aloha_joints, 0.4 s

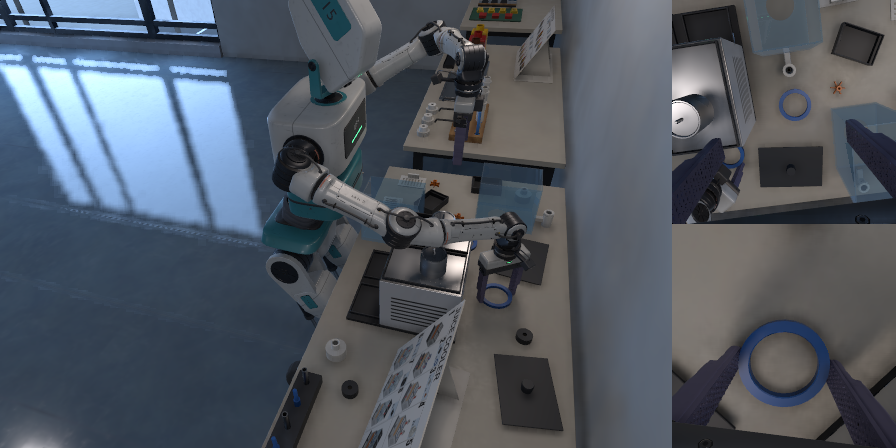R joints 68 9 -75 42 67 -81 89, 599 -130 735, 0 0 -100, -84 -54 0, 91. L joints 121 20 -95 87 118 -97 68, 437 61 1096, 0 0 -100, 0 100 0, 128. Torso joints 333. Base. Camera 521 -1160 1809, -28 72 -63, 95 32 -6
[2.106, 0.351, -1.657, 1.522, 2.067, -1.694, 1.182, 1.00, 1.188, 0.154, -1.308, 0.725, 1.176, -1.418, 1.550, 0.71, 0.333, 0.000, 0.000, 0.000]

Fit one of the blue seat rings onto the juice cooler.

[2.100, 0.354, -1.661, 1.531, 2.063, -1.686, 1.185, 1.00, 1.277, 0.244, -1.292, 0.922, 1.224, -1.557, 1.526, 0.63, 0.337, 0.000, 0.000, 0.000]
